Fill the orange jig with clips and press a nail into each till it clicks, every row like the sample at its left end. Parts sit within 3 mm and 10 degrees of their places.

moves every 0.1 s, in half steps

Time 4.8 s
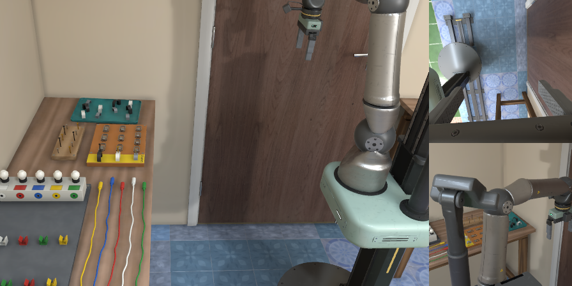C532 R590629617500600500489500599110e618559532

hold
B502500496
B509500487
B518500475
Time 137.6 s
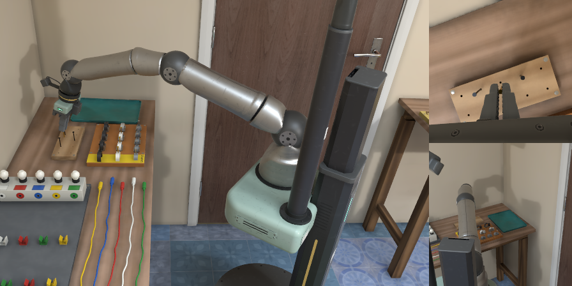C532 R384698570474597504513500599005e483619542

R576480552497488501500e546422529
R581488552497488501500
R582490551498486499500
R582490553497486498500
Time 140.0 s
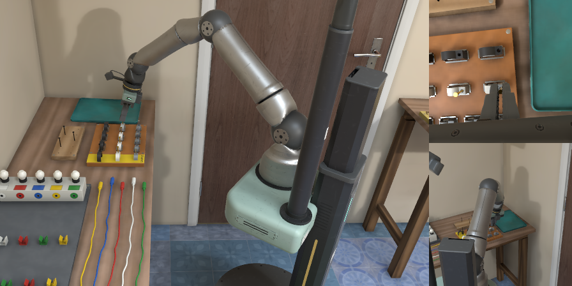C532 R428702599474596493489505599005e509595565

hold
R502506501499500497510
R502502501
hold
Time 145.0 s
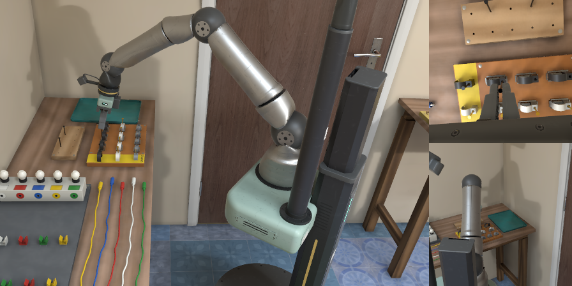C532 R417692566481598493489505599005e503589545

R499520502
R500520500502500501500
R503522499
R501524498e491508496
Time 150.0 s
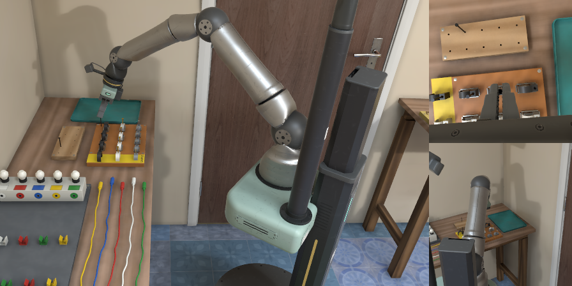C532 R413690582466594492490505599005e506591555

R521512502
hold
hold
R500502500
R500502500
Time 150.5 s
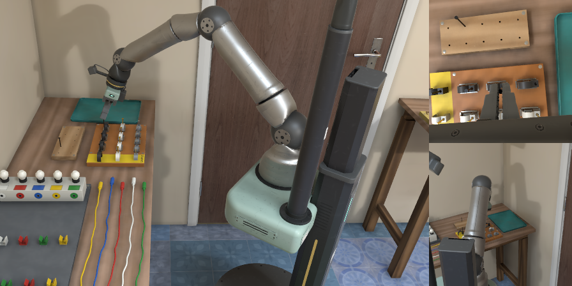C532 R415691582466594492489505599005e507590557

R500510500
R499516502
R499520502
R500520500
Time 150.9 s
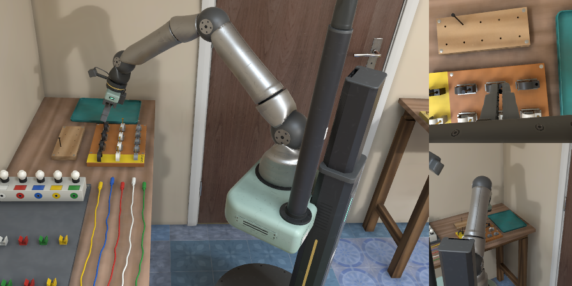C532 R415694582466594492489505599005e506592557

R501522498
R501524498
R503526499
R503524499
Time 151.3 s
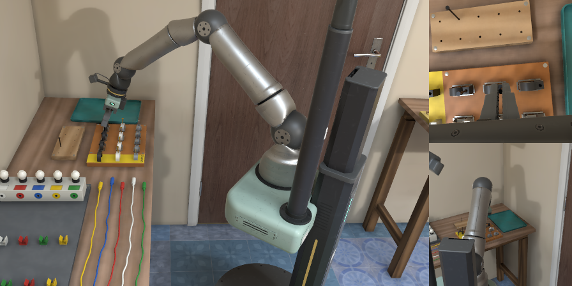C532 R415699582466594492489505599005e505594558

R500514500
R500514500
hold
hold
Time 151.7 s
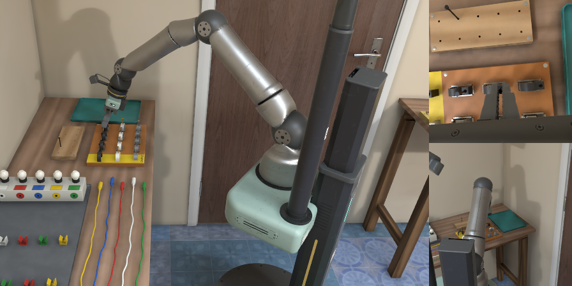C532 R415699582465593492489505599005e505594559

R502508501499500497510
R502502501
hold
R498490499503500499505
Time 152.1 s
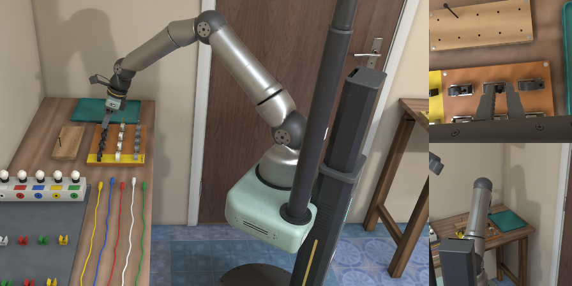C532 R415700582466594492489505599020e505594559

R494472498
R485454490
R458464469502500497500
R428486449502500494500
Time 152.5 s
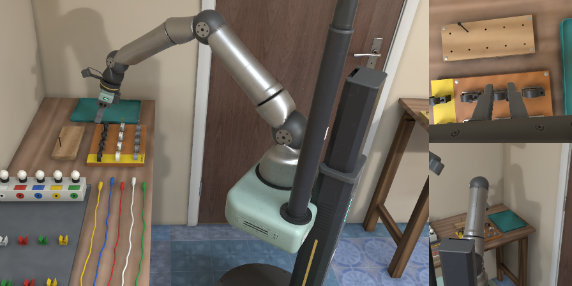C532 R408692577468594493489503599020e503593554

R416502438503498492500
R417506441504500493500
R413508439503500495500
R418512442503500495500
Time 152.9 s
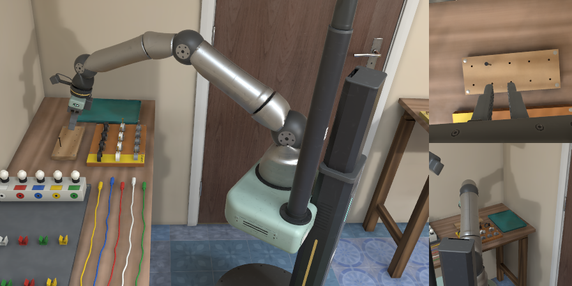C532 R390694564473596495489502599020e490606545

R438520456505500496500
R461524471
R482516488500500500500
R495506497
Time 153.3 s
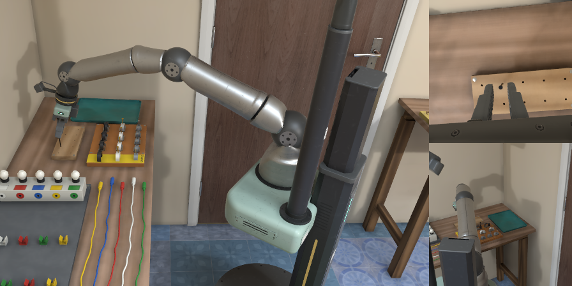C532 R382698558475597497489500599020e483618540

hold
R500500500
hold
R499510502
R499520502
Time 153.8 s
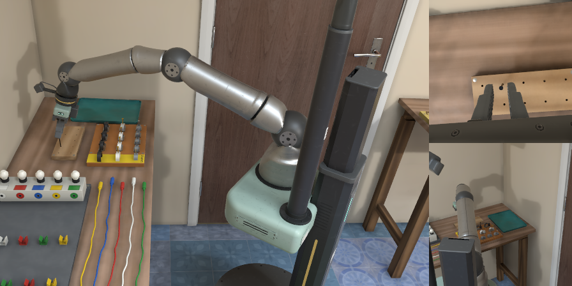C532 R382698558474597497489501599020e482618540

R499522502
R500518500502500501500
R500512500
hold
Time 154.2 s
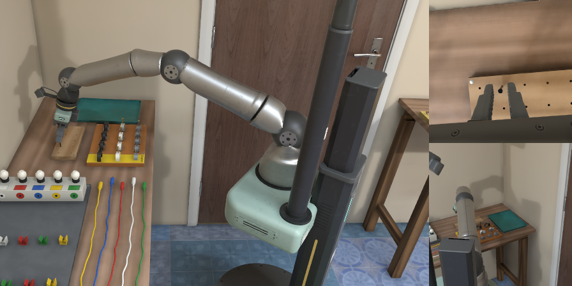C532 R382702559474597497489500599020e482620540

hold
R500500500500500500480
hold
hold
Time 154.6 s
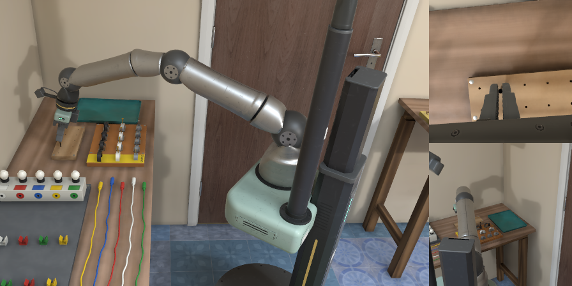C532 R382702559474597497489500599005e482620540

hold
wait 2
R500474500
R506450506
R528450533498500499500
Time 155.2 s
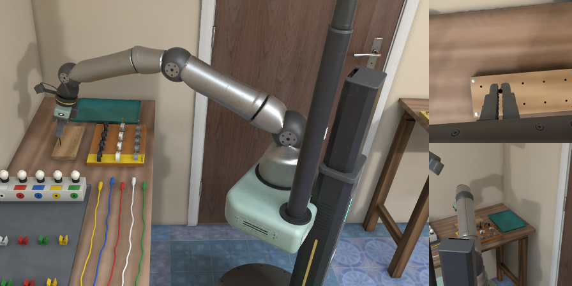C532 R383697559474596497489500599005e483617540

R551470564497500501500
R563480579496500502500e541444540
R564484580497500501500
R563486581497500501500
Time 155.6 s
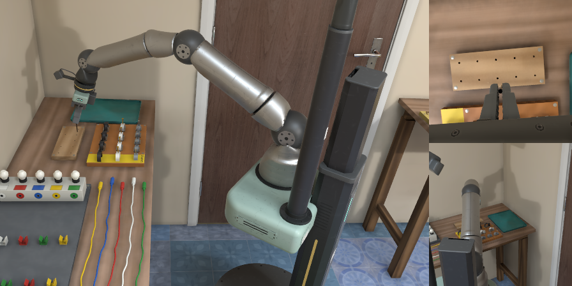C532 R395691575473596495489502599005e491605549

R565486583497500501500
R564486580497500501500
R560492575
R547504559497500501500
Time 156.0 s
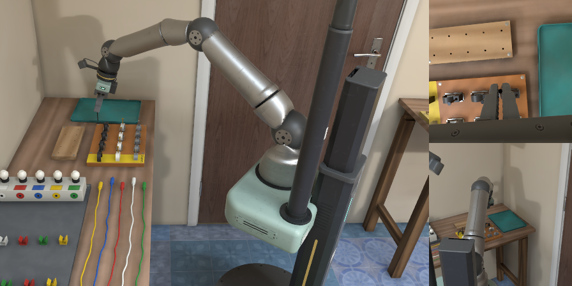C532 R409689592472596494489503599005e500599558

R532516539
R515514520
hold
hold
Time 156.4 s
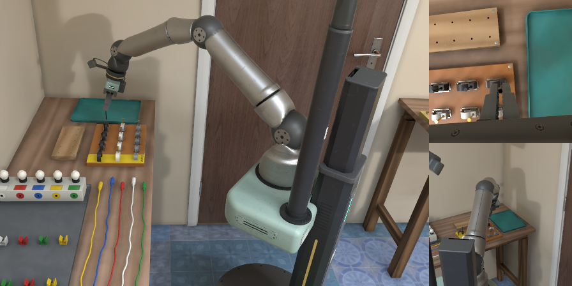C532 R413691598472596493489504599005e503599562

R498508499
R497516501503500499500
R497520501
R500520500
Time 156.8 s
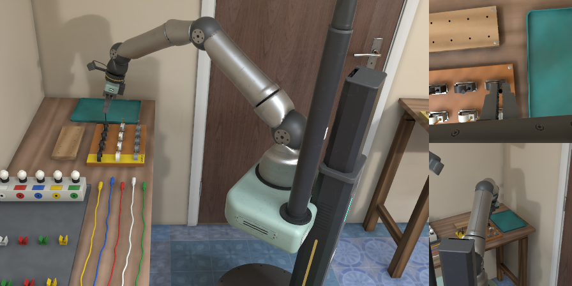C532 R413694598472596494489503599005e502600562

R502522501
R501524498
R501524498
R501522498
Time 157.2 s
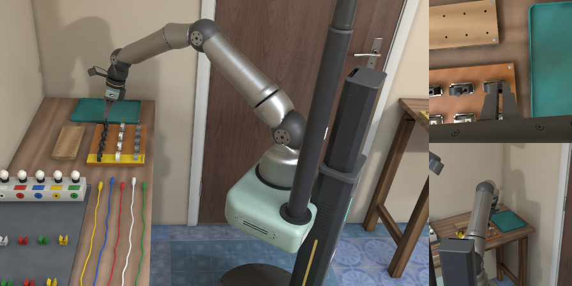C532 R413699598473596494489503599005e501602563

R500514500
hold
hold
R500506500500500500510
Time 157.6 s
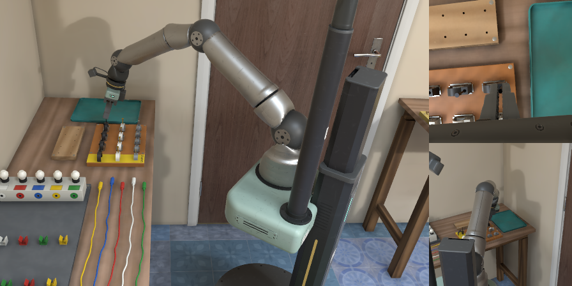C532 R413699598472596494489503599005e501602563

R500502500
R498498499
R498492499
R500474500
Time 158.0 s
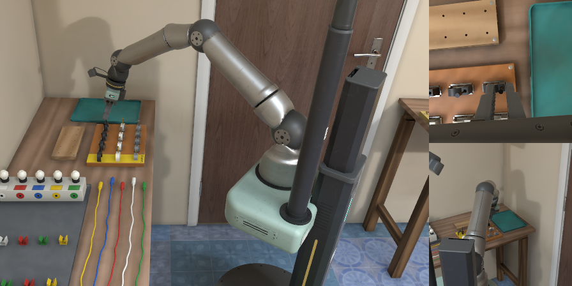C532 R413699598472596494489503599015e501602563

R507452497499500497540
R523434487501500491540
R538430475503500485540
R551430467505500482540
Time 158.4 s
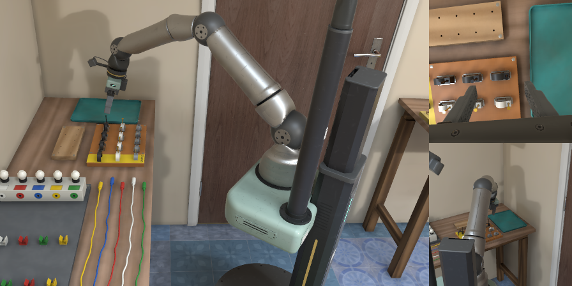C532 R418686595478597495489503599084e504594558

R558436464506500477526
R561438464504500476500
R558442464503500478500
R549452470503500481500
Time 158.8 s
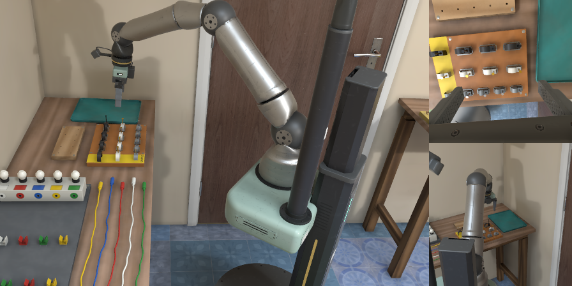C532 R431672587494600498489501599110e510583549

R533466479503498485500
R517484490
hold
R500500500
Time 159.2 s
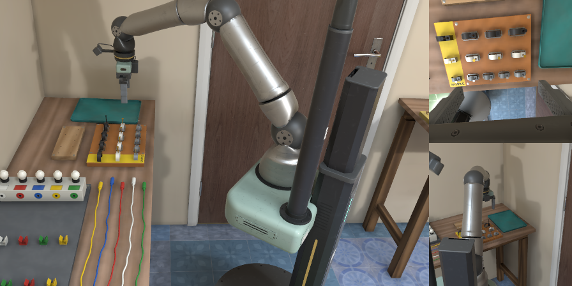C532 R435668584500600500488500599110e512580546

hold
hold
hold
hold
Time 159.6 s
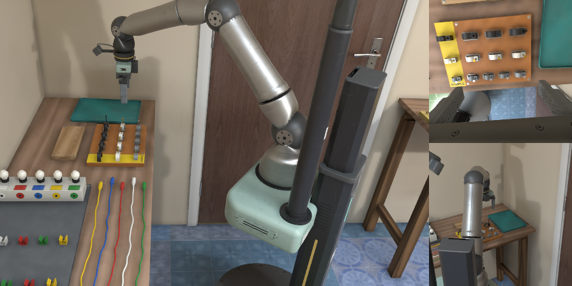C532 R435668584500600500488500599110e512581546

hold
hold
hold
hold
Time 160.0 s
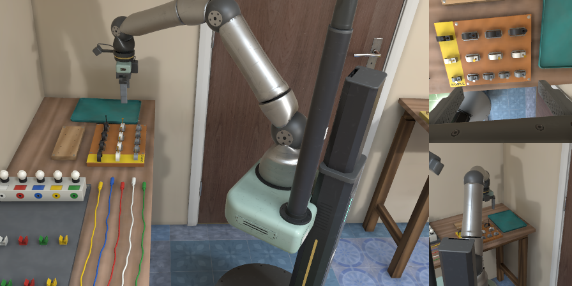C532 R435668584500600500488500599110e512581546

done
